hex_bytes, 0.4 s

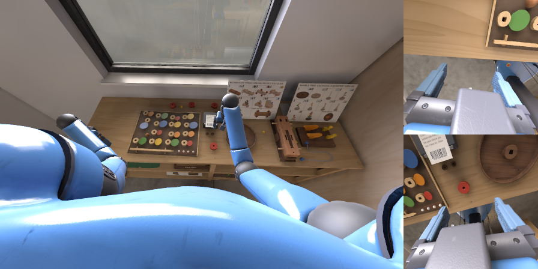R 129 691 423, 0 100 0, 99 0 -15, 94. L -605 732 340, 0 100 0, 99 0 -15, 94. Base. Camera 1738, 0 88 48, 100 0 0

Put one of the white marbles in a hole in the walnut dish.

80380086A8008008000008027FD86A800800800000800800800
